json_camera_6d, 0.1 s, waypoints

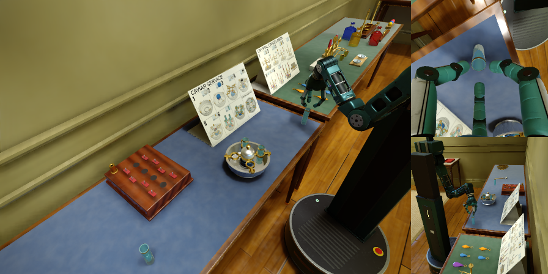R 536 -175 1161, 5 76 65, -17 65 -74, 37, tips 0 -27 152, 23 13 153, -23 13 153. Base. Camera 788, -4 -75 -66
{"arm": {"position": [0.536, -0.175, 1.161], "rotation": [0.985, 0.073, -0.157, -0.166, 0.649, -0.742], "gripper": 0.037, "thumb": [0.000, -0.027, 0.152], "index": [0.023, 0.013, 0.153], "middle": [-0.023, 0.013, 0.153]}, "base": [0.000, 0.000, 0.000]}

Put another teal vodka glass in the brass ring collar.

{"arm": {"position": [0.536, -0.170, 1.166], "rotation": [0.985, 0.072, -0.156, -0.165, 0.650, -0.742], "gripper": 0.036, "thumb": [0.000, -0.027, 0.152], "index": [0.023, 0.014, 0.153], "middle": [-0.023, 0.013, 0.153]}, "base": [-0.001, 0.000, -0.001]}
